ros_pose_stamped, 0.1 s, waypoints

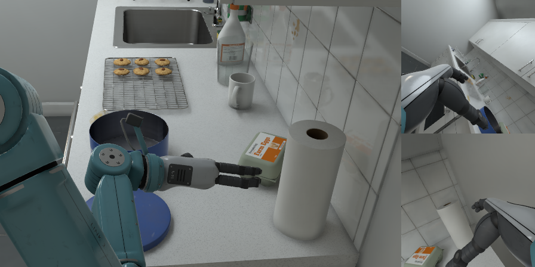R 260 -556 1101, 67 -63 -39, -63 -76 15, 96, tips 15 -28 114, 21 121 114, 4 122 115. L 537 113 1127, -2 -100 3, -100 2 3, 96, tips 15 12 123, 21 -106 124, 4 -106 125. Camera -445 -396 1612, 84 -14 -52, -13 -99 5
right_pose: {position: {x: 0.2603, y: -0.5562, z: 1.1014}, orientation: {x: 0.798, y: -0.245, z: 0.493, w: 0.247}}
right_gripper: {position: 0.0960}
right_thumb: {thumb_x: 0.0154, thumb_y: -0.0278, thumb_z: 0.1137}
right_index: {index_x: 0.0211, index_y: 0.1208, index_z: 0.1142}
right_middle: {middle_x: 0.0039, middle_y: 0.1224, middle_z: 0.1149}
left_pose: {position: {x: 0.5374, y: 0.1132, z: 1.1269}, orientation: {x: 0.496, y: -0.488, z: 0.495, w: 0.522}}
left_gripper: {position: 0.0960}
left_thumb: {thumb_x: 0.0151, thumb_y: 0.0119, thumb_z: 0.1231}
left_index: {index_x: 0.0212, index_y: -0.1056, index_z: 0.1243}
left_middle: {middle_x: 0.0041, middle_y: -0.1061, middle_z: 0.1253}

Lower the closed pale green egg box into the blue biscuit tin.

right_pose: {position: {x: 0.3225, y: -0.5578, z: 1.1042}, orientation: {x: 0.836, y: -0.254, z: 0.443, w: 0.199}}
right_thumb: {thumb_x: 0.0154, thumb_y: -0.0288, thumb_z: 0.1127}
right_index: {index_x: 0.0211, index_y: 0.1225, index_z: 0.1133}
right_middle: {middle_x: 0.0039, middle_y: 0.1232, middle_z: 0.1145}
left_pose: {position: {x: 0.5376, y: 0.1130, z: 1.1267}, orientation: {x: 0.495, y: -0.488, z: 0.494, w: 0.522}}
